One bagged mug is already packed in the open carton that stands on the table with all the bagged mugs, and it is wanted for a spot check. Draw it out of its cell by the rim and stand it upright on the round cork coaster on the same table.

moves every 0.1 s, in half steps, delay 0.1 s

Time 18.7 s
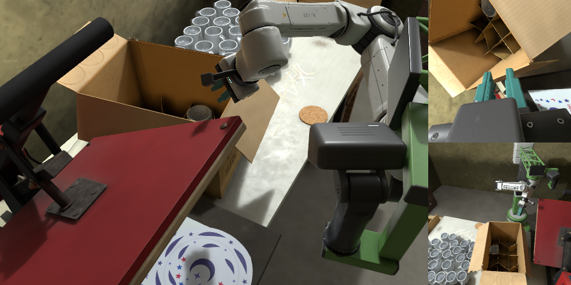C547 R492650431463581546545559433020e585620443

R476558564488504465500
R478556560486506466500
R479556558485504464500e442498498
R478558560483504466500e438490494
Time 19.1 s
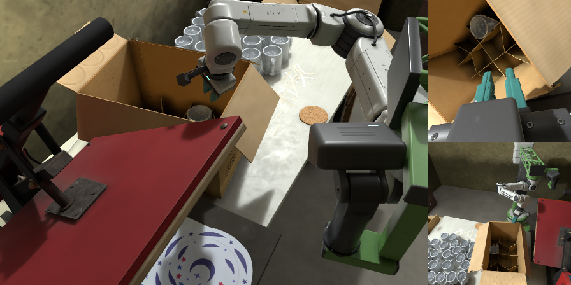C547 R486662445487592538556538427020e574621444

R479562565485504467500e429500492
R476566569486504469500
R476572569485504472500
R476576569487502475500
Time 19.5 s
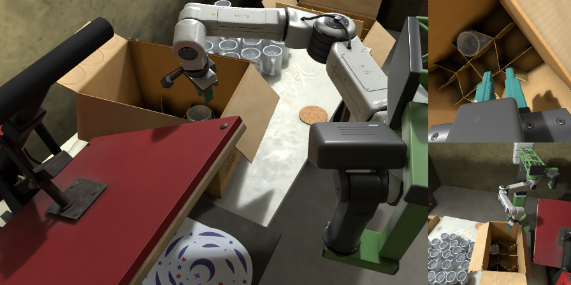C547 R482676460512596526560514422020e560622442

R476578569488500481500
R478580567492500486500
R479584565496500493500
R483588560
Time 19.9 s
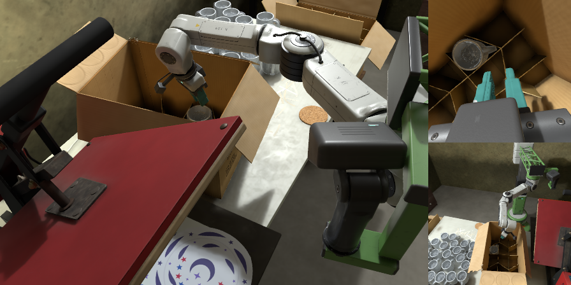C547 R478691473524595518561500420020e542630438

R489588554501498502500
R495576541500498504500
R499562529
R502548518
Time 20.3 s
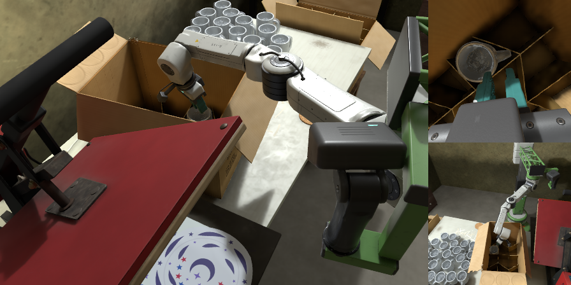C547 R476709484525595517561498421020e531640432

R504536510
R503518505
R501506502501500502500
R499500498
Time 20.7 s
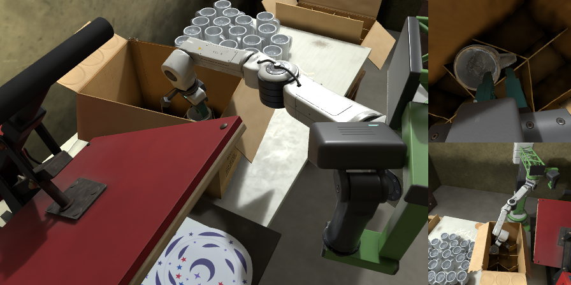C547 R476717487524596518561499421020e529644430

hold
hold
hold
Re500492500
Re497484499
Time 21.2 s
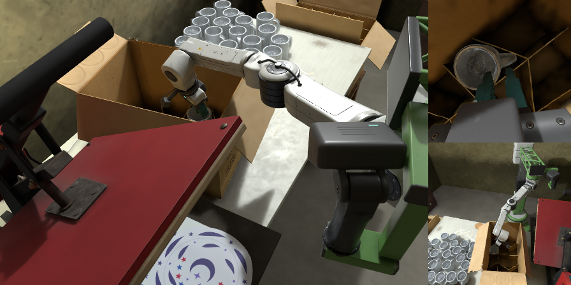C547 R476717486523596518561500421020e530645431

hold
Re496484498
hold
Re496486498
